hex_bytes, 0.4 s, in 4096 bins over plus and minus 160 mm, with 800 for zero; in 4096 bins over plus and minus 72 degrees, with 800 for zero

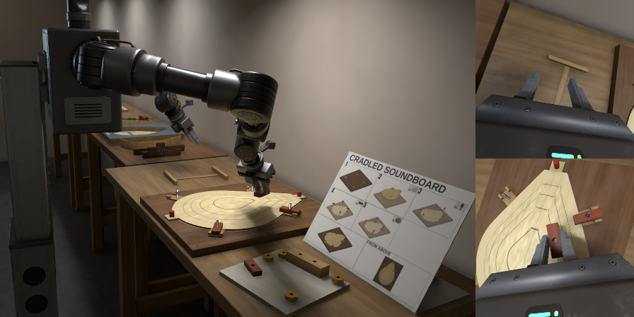R 97 486 1458, 27 82 50, 84 4 -54, 23. L -168 438 1949, 52 80 31, 52 0 -86, 56. Base. Camera 593, 1 26 97, 100 -4 0

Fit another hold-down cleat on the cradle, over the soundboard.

AB355D9FE8F082B682FFA8008008008008008007E9800800800
